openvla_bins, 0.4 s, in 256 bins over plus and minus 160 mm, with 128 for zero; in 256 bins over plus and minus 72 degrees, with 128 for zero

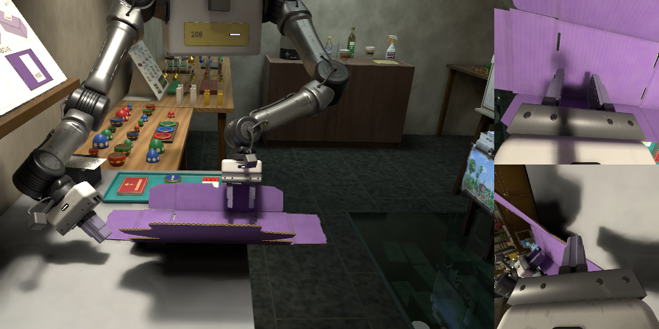R -294 141 834, 70 71 9, -72 69 11, 0. L -15 94 993, -2 100 -9, -100 -2 -3, 40. Base. Camera 1340, 4 -92 -38

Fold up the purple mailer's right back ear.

154 152 135 144 129 129 1 127 152 135 128 128 128 108 128 128 128
